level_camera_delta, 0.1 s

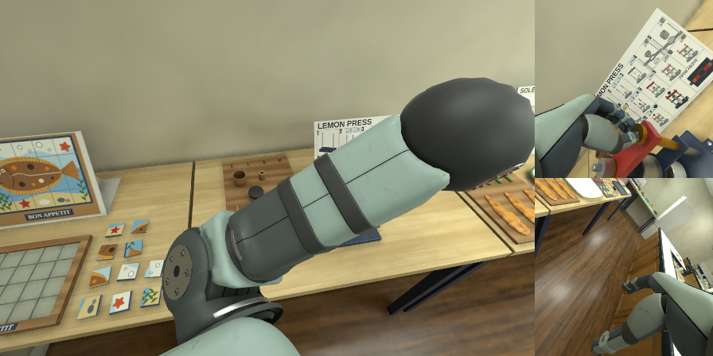R 446 370 -117, 0 100 0, 100 0 0, 81, tips 13 -8 103, 20 86 105, 5 88 106, -9 34 55. L 337 419 432, -5 100 8, 17 8 -98, 6, tips 12 -30 104, 20 -48 105, 5 -49 105, -9 -36 47. Base. Head 65 46. Camera 1553, 0 72 69, 100 0 0

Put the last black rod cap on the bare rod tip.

R500500500500500500500t500500500i500502500m500500500r500500500 L500501500500500500494t501492498i500504499m500505498r500501500 B500500500
